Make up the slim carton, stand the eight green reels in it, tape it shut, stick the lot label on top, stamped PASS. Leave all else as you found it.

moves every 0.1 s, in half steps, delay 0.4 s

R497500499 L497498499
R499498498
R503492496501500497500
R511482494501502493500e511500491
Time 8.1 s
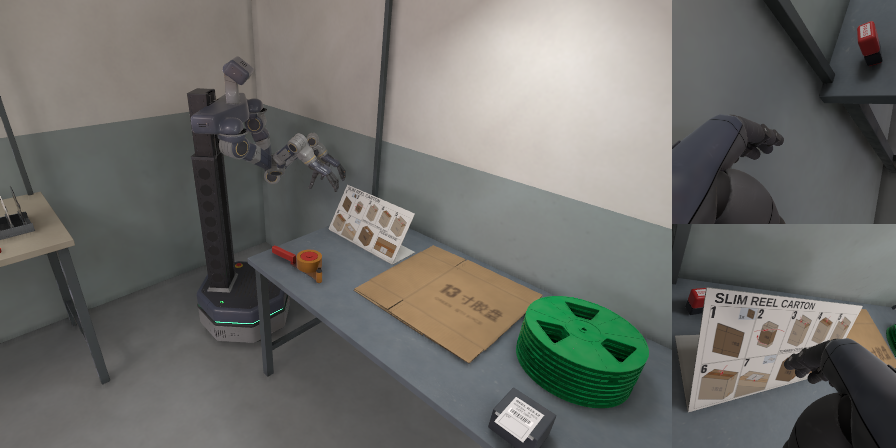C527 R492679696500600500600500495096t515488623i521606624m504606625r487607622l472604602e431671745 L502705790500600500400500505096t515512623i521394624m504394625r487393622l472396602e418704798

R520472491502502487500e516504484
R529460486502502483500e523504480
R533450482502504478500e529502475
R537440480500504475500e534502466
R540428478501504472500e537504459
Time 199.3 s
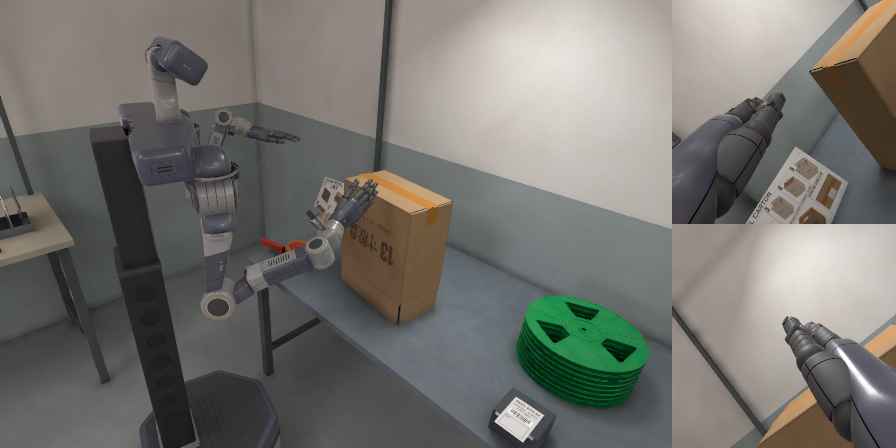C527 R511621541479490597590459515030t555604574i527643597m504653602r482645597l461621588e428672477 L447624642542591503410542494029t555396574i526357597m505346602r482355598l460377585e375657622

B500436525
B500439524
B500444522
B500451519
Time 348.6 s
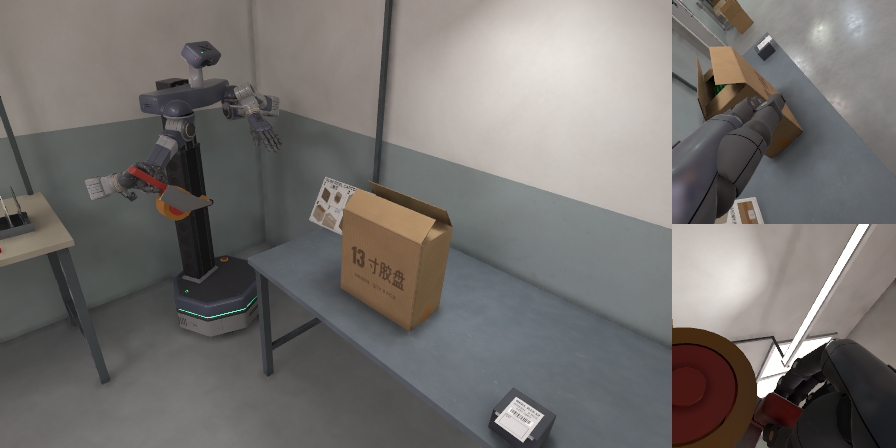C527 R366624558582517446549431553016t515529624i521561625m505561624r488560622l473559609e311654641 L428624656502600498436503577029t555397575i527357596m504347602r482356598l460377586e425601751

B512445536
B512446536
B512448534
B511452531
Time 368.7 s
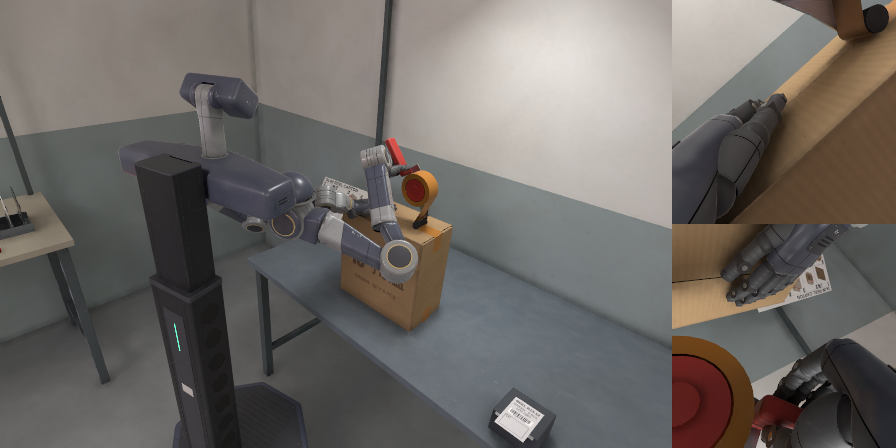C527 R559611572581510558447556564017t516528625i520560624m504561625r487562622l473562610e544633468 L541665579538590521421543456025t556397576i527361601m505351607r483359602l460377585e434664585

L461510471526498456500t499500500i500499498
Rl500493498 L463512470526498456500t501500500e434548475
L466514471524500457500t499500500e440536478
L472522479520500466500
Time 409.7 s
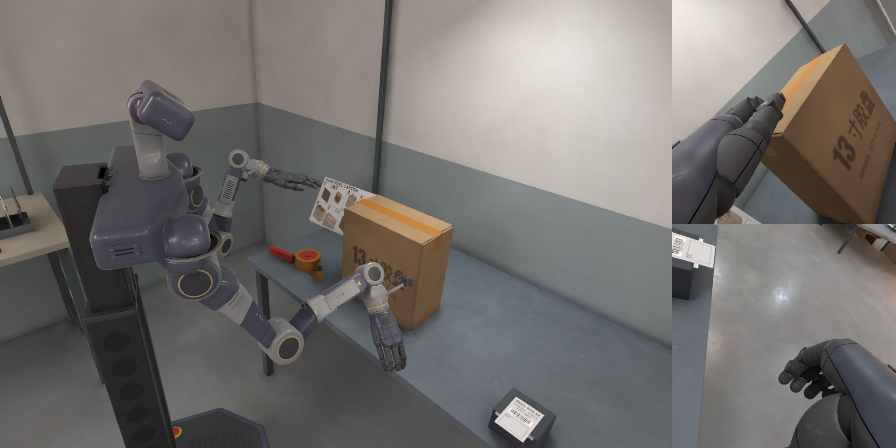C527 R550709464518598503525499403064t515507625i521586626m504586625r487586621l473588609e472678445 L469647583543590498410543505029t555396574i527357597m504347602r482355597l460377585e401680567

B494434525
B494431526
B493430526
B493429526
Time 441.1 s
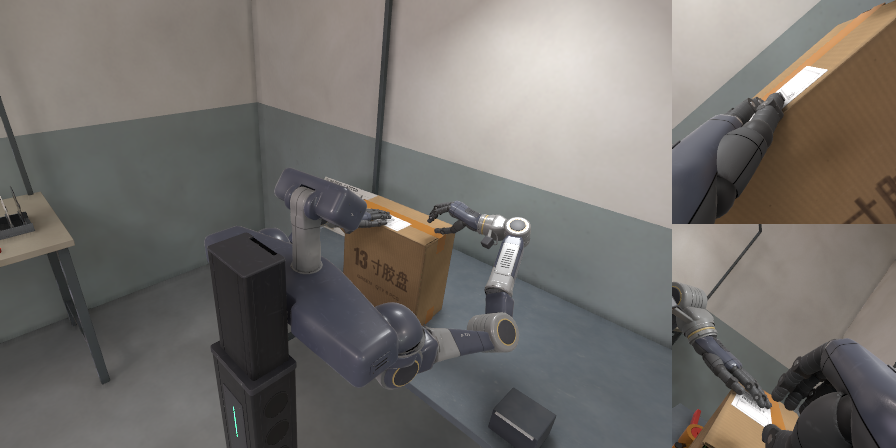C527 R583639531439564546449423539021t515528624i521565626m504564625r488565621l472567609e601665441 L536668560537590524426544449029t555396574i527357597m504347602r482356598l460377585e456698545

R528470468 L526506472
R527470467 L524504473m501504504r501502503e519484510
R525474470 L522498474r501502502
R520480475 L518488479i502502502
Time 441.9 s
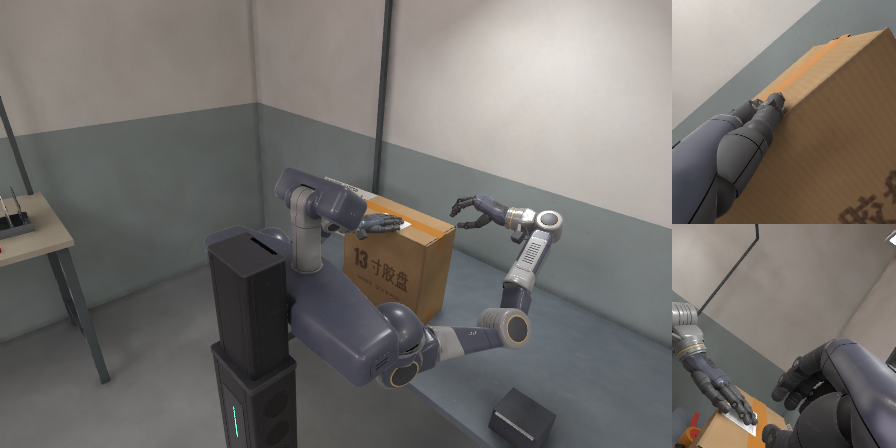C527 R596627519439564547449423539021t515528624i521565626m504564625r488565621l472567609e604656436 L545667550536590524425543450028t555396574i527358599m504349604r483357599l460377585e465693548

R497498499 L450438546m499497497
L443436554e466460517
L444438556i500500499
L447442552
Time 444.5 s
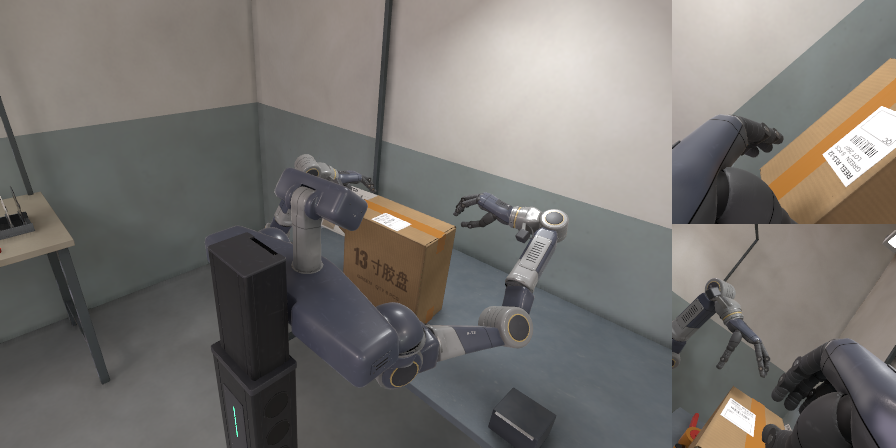C527 R596626518439564546449423539021t515528624i521565626m504564625r488565621l472567609e604656436 L525637571535591523425542450096t520511623i522394624m504393626r487392621l471397603e453671558

R498456496e498458505 L498456496e503458501
R498450496e497452506 L498450496e504452503
R499454498e498454505 L501454497e504456503
R499464498e499462503 L501462497e503466501
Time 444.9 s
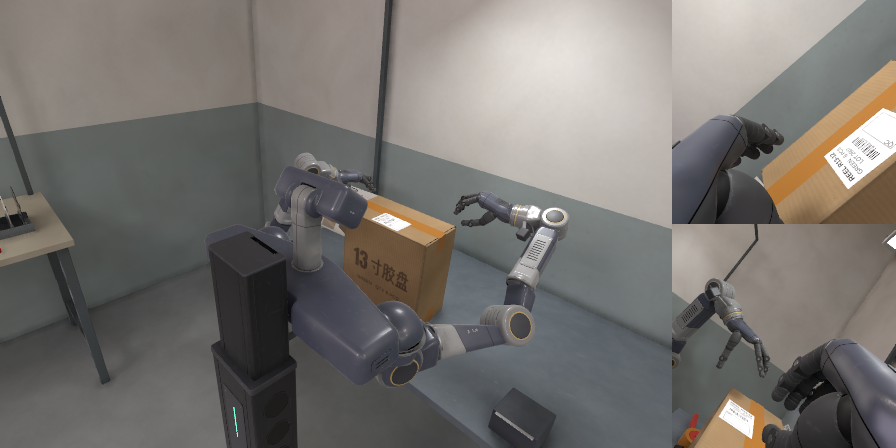C527 R596623518439564546449423539021t515528624i521565626m504564625r488565621l472567609e605651436 L525634571535591523425542450096t515512623i522394624m504394626r487393621l473399604e453666558

R499468498e499466503 L501466497e502468499
R498464496e499464503 L498464496e502466499
R498460496e499460503 L498460496e502464499
R498456496e499456503 L498456496e502458499
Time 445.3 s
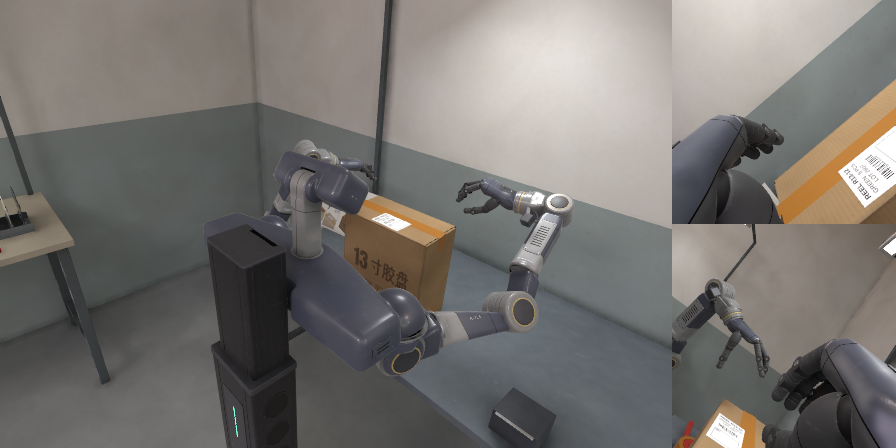C527 R596614518439564546449423539021t515528624i521565626m504564625r488565621l472567609e604643436 L525625571535591523425542450096t515512623i522394624m504394626r487393621l473399604e454658558

R498454496e499454503 L499456498e500458500
R498460496e499460503 L499460498e500462500
R499464498e499462503 L499462498e502464499
R499460498e499458503 L499458498e502462499
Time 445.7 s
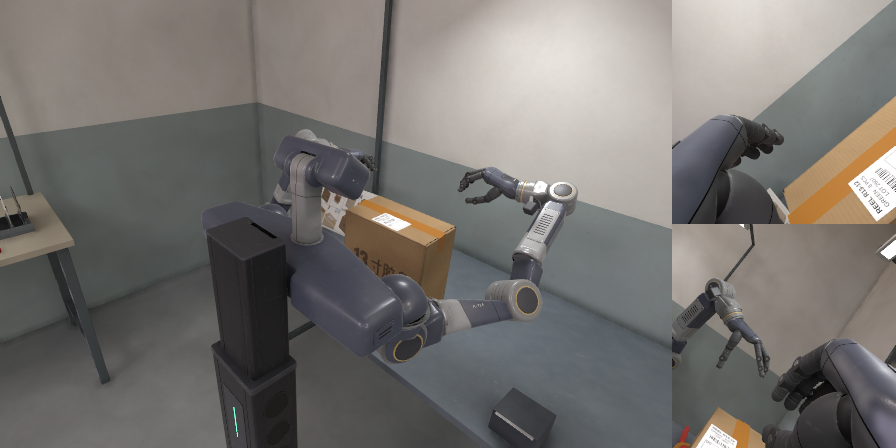C527 R596605518439564546449423539021t515528624i521565626m504564625r488565621l472567609e604633436 L525616571535591523425542450096t515512623i522394624m504394626r487393621l473399604e454648558

R498460496e500458500 L498460496e501464497
R498472496e500468500 L498472496e498472496
R498486496 L498486496
hold
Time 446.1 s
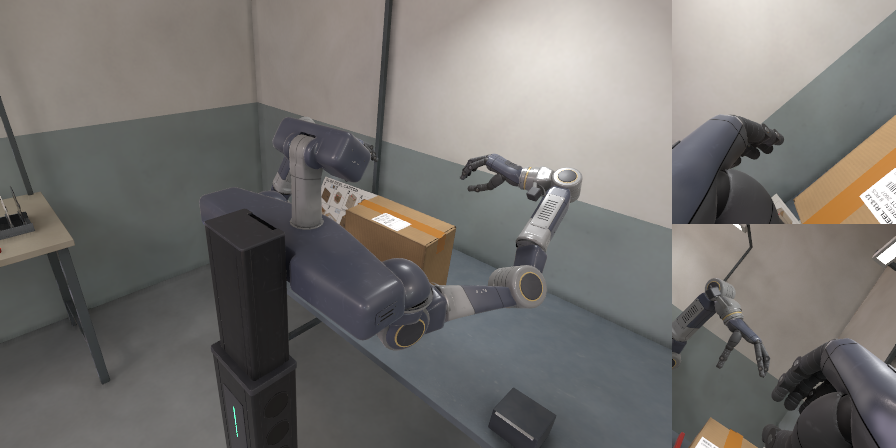C527 R596597518439564546449423539021t515528624i521565626m504564625r488565621l472567609e604626436 L525608571535591523425542450096t515512623i522394624m504394626r487393621l473399604e454641558

hold
hold
hold
hold
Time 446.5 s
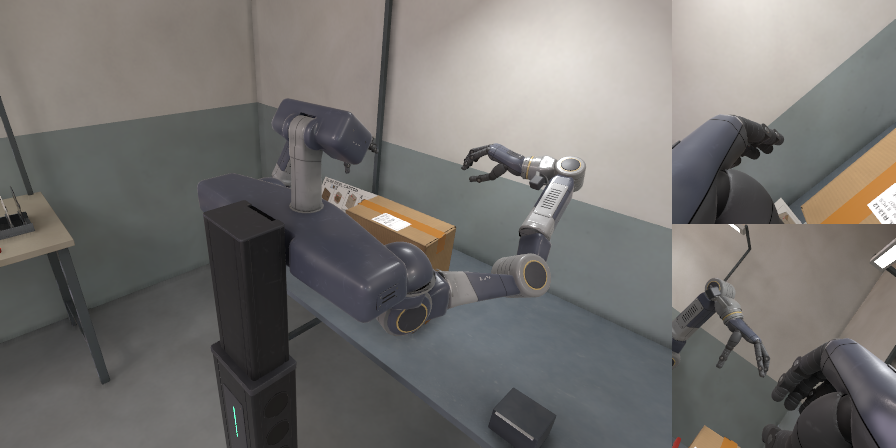C527 R596591518439564546449423539021t515528624i521565626m504564625r488565621l472567609e605620436 L525602570535591523424542450096t515512623i522394624m504394626r487393621l473399604e453636558

B500502499
B499508497
L499498498 B498517493
B497526490
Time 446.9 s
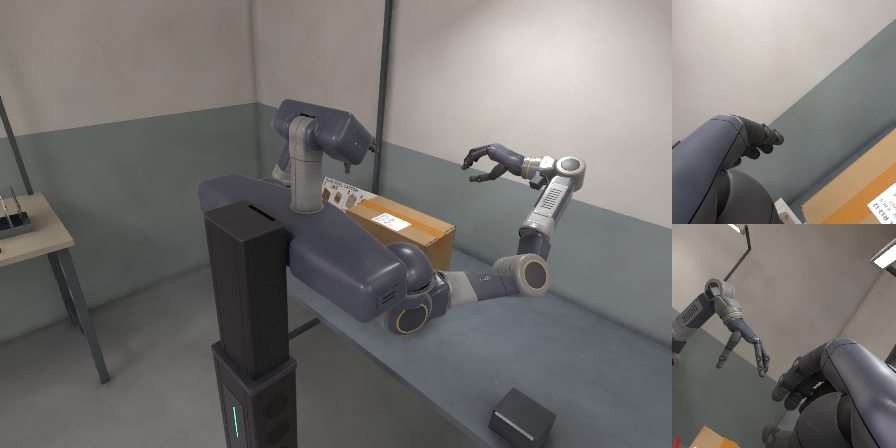C527 R596591518439564546449423539021t515528624i521565626m504564625r488565621l472567609e605620436 L525602571535591523425542450096t515512623i522394624m504394626r487393621l473399604e453635558

L491500505 B496534487
B495541484
B495548481
B495553479
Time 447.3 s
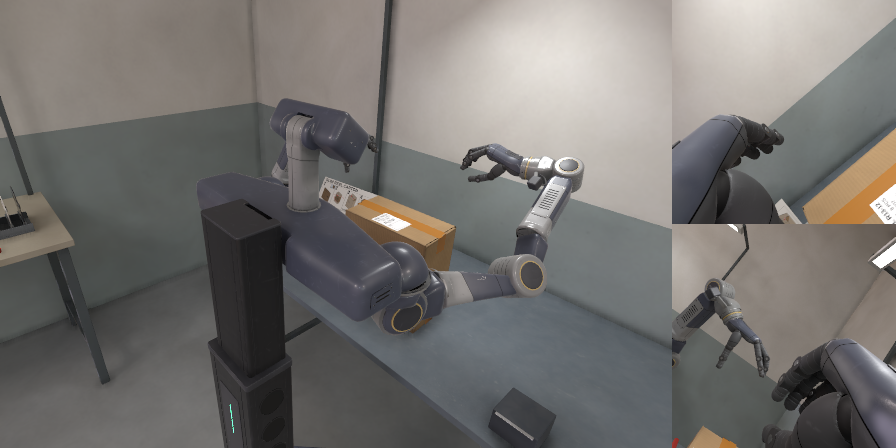C527 R595591518439564547450423539021t515528624i521565626m504564625r488565621l472567609e602620437 L525602572535591523424542451096t515512623i522394624m504394626r487393621l473399604e452635560

B494557478
B493561477
B493564475
B494565474
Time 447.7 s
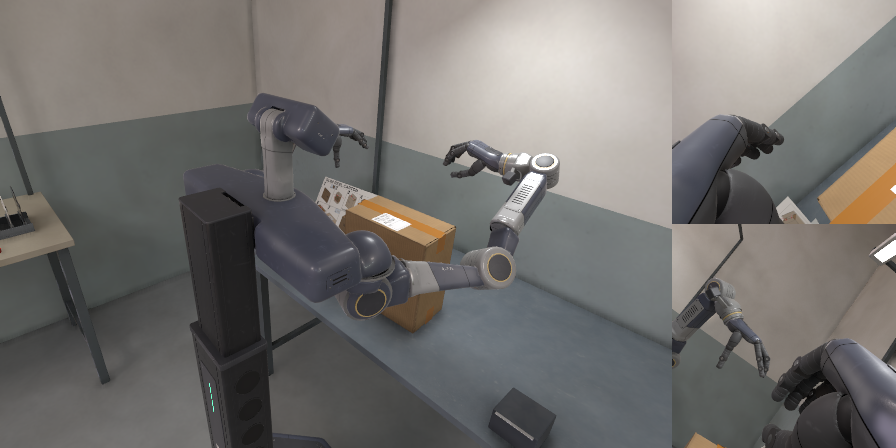C527 R582591527442564551452423542021t515528624i521565626m504564625r488565621l472567609e584620445 L515602585537591521421542456096t515512623i522394624m504394626r487393621l473399604e442635578

B494565474
B494565475
B493563476
B494559477
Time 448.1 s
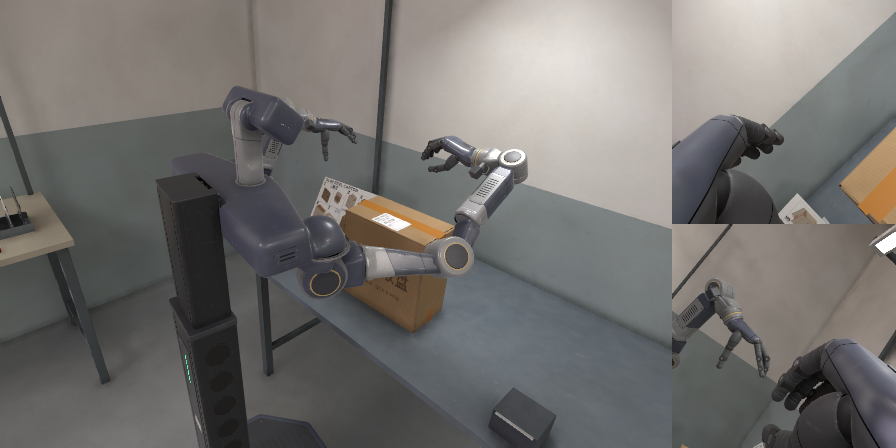C527 R568591538447564555455423546021t515528624i521565626m504564625r488565621l472567609e564620456 L506602601538591518418542462096t515512623i522394624m504394626r487393621l473399604e433635600

B494555478
B495550480
B495544483
B496537486
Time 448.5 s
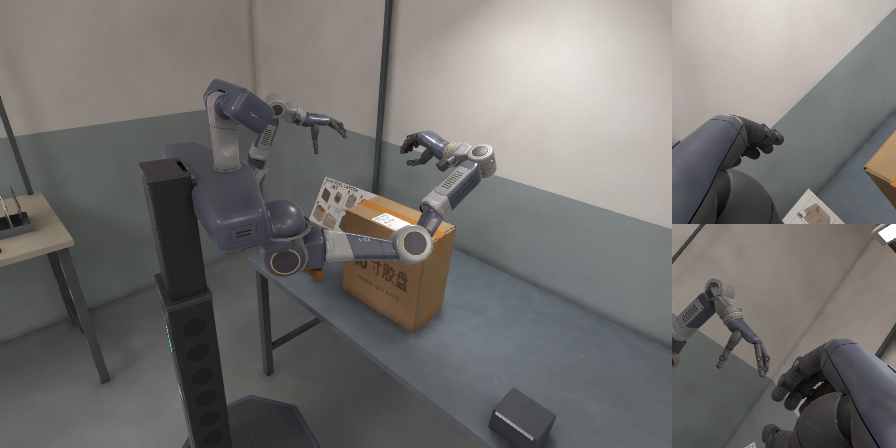C527 R555591551451564559459423549021t515528624i521565626m504564625r488565621l472567609e545620469 L498602619540591515415542468096t515512623i522394624m504394626r487393621l473399604e425635622

B497530488
B498522491
B498514494
hold
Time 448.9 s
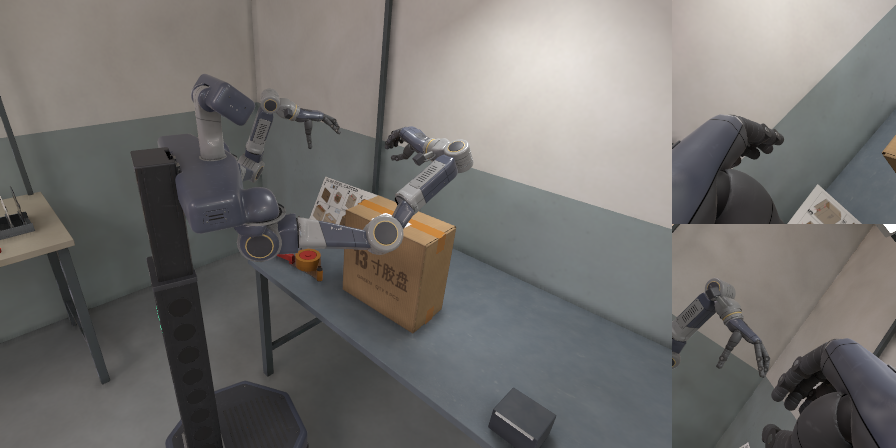C527 R546591560454564561462423552021t515528624i521565626m504564625r488565621l472567609e532620479 L493602631540591512414542473096t515512623i522394624m504394626r487393621l473399604e420635638

B498505498
B495511496
B491520491
B487529488
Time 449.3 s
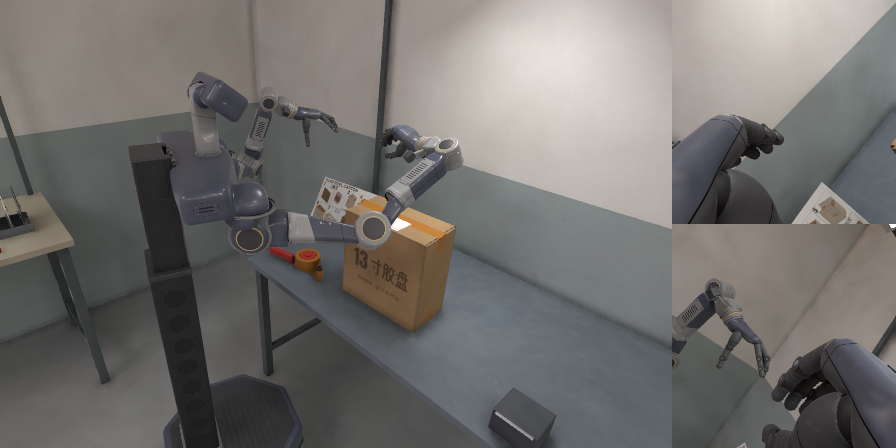C527 R543591564455564562463423552021t515528624i521565626m504564625r488565621l472567609e527620482 L491602635541591512413542474096t515512623i522394624m504394626r487393621l473399604e419635644

B484537485
B481543483
B479549480
B477553478
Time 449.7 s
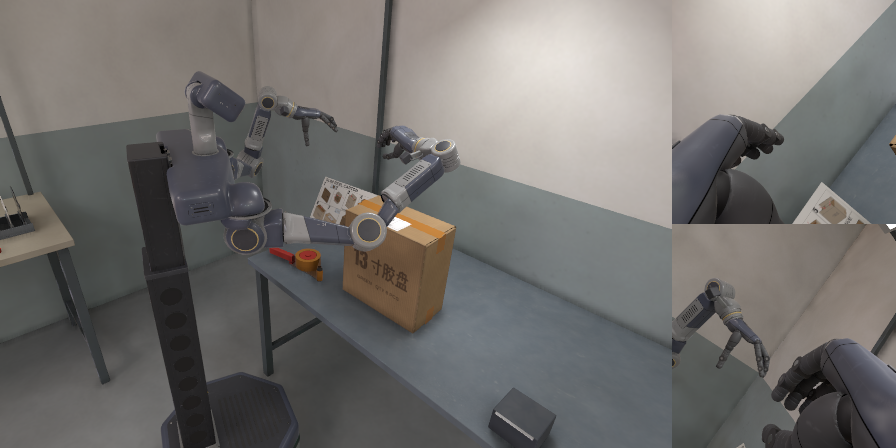C527 R539591564457564564464423553021t515528624i521565626m504564625r488565621l472567609e520620485 L489602637541591511412542477096t515512623i522394624m504394626r487393621l473399604e415635649

B475557476
B474560475
B473562474
B473563474
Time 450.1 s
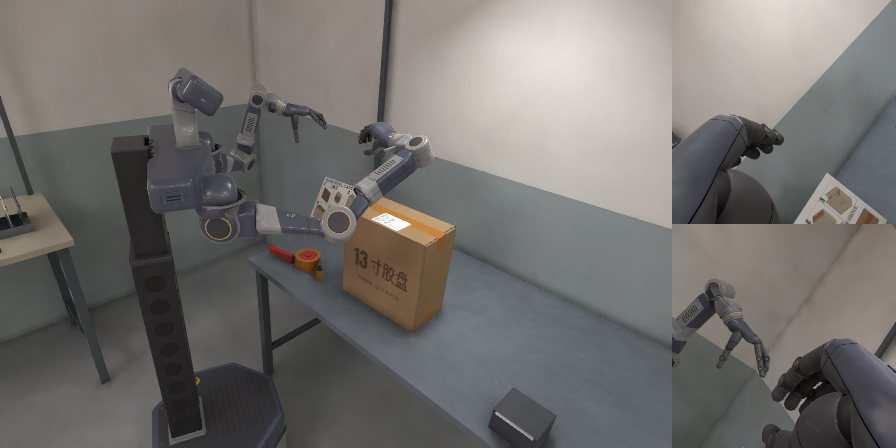C527 R524591573461564566467423555021t515528624i521565626m504564625r488565621l472567609e501620494 L478602648541591508411542482096t515512623i522394624m504394626r487393621l473399604e406635664

B474562474
B475561475
B475558476
B476553478
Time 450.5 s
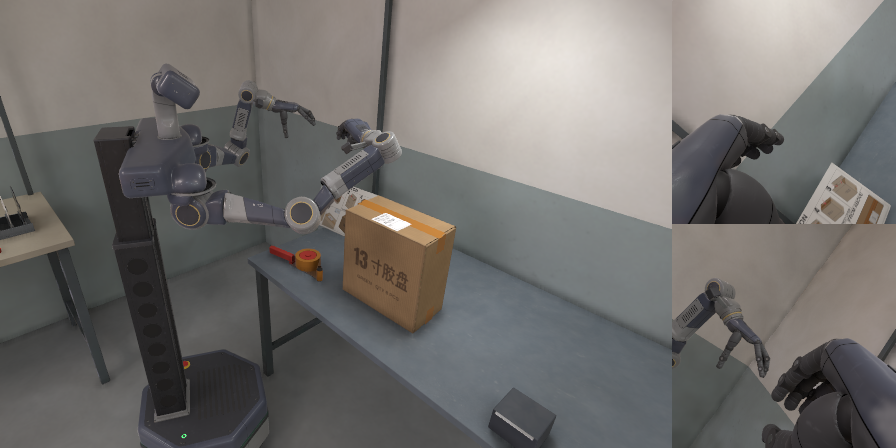C527 R508591582465564569471423557021t515528624i521565626m504564625r488565621l472567609e482620503 L467602661542591506410542488096t515512623i522394624m504394626r487393621l473399604e398635678

B479548480
B482543482
B484536484
B487528488
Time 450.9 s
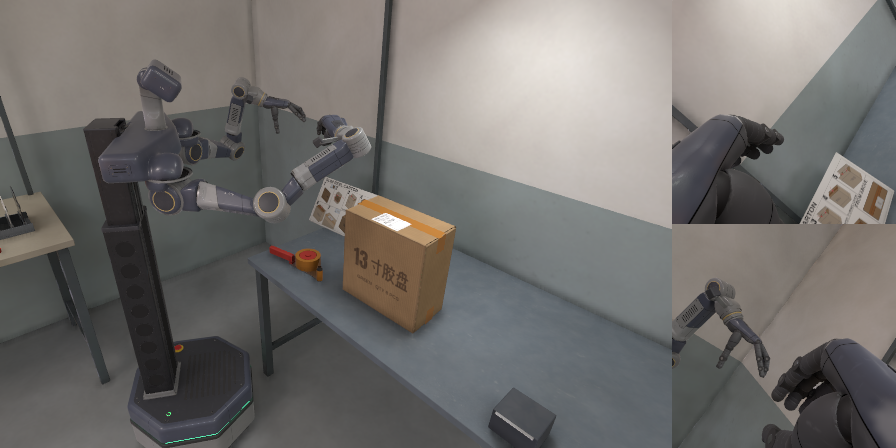C527 R490591596471564571476423560021t515528624i521565626m504564625r488565621l472567609e455620520 L456602677542591502409542495096t515512623i522394624m504394626r487393621l473399604e387635703

B491520492
B495513495
B498506497
B499508497
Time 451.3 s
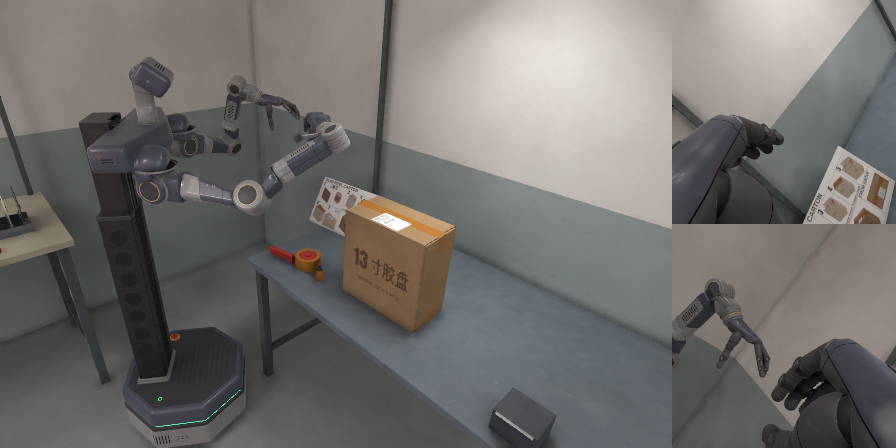C527 R480591604475564572479423561021t515528624i521565626m504564625r488565621l472567609e441620530 L450602687542591500409542500096t515512623i522394624m504394626r487393621l473399604e383635715

B499518493
B499531488
B500542484
B500551482
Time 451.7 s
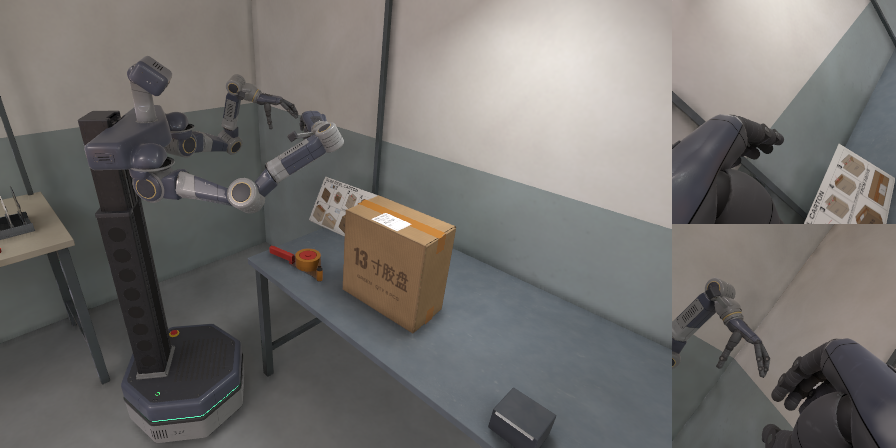C527 R478591605475564573480423561021t515528624i521565626m504564625r488565621l472567609e438620533 L449602688542591500409542501096t515512623i522394624m504394626r487393621l473399604e382635719

B499556479
B499558478
B499558477
B500555479
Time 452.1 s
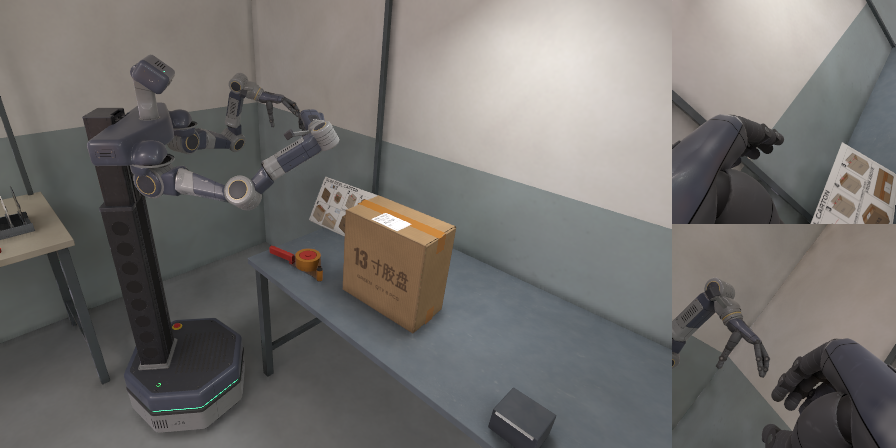C527 R475591616479564574482423562021t515528624i521565626m504564625r488565621l472567609e433620545 L450602700542591498410542505096t515512623i522394624m504394626r487393621l473399604e384635734

B500550481
B499542484
B499531488
B500519493
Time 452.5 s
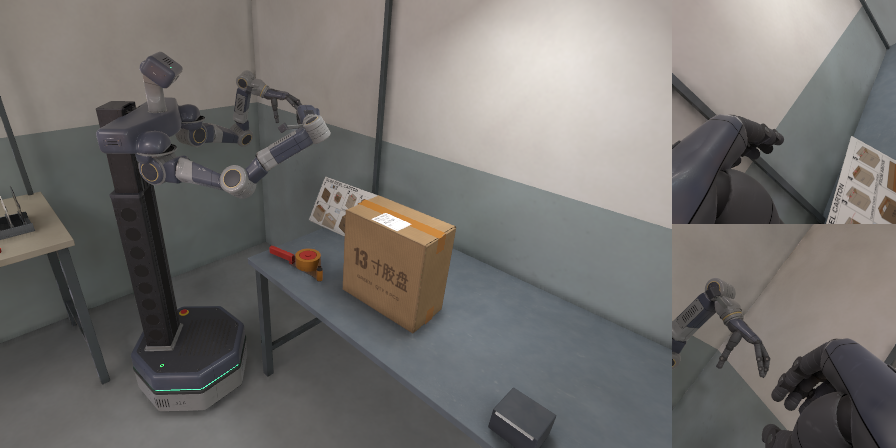C527 R472591630483564575486423563021t515528624i521565626m504564625r488565621l472567609e427620560 L453602716542591495410542511096t515512623i522394624m504394626r487393621l473399604e388635750

B500508497
B502506497
B506513494
B511525489
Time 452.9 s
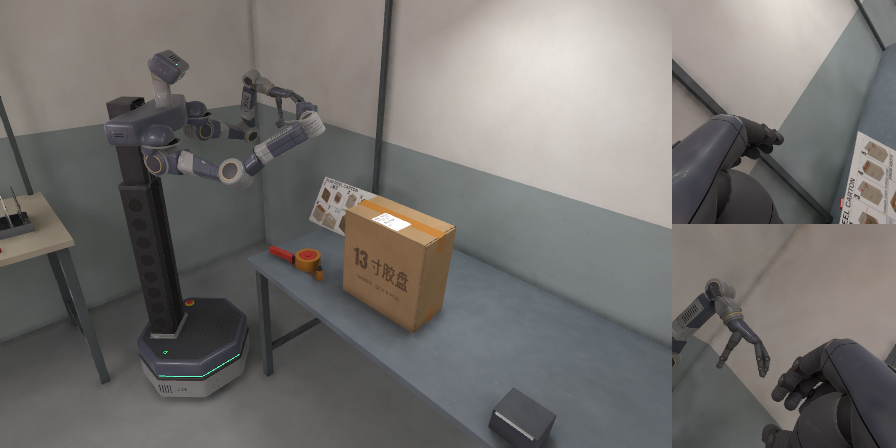C527 R471591642487564575489423563021t515528624i521565626m504564625r488565621l472567609e421620575 L455602729542591493411542514096t515512623i522394624m504394626r487393621l473399604e394635768

B515535486
B519544483
B522550480
B525555476
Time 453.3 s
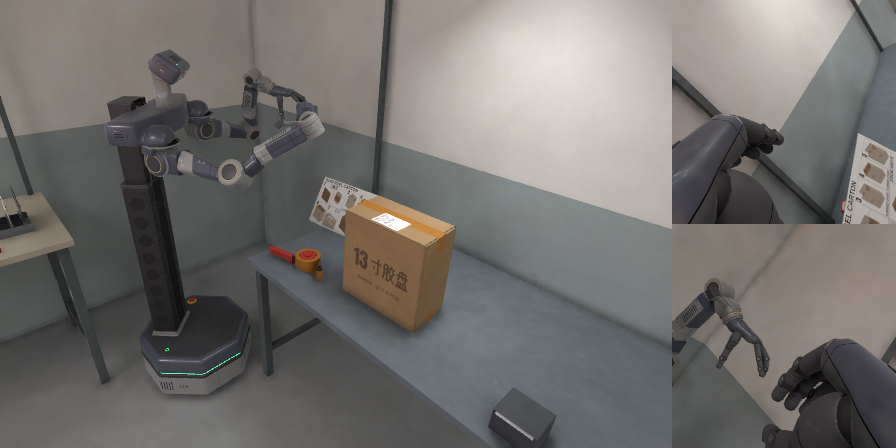C527 R473591641488563576490423563021t515528624i521565626m504564625r488565621l472567609e422620579 L458601729542591493411542517096t515512623i522394624m504394626r487393621l473399604e398635772

B526557475
B527559475
B527559475
B526557475
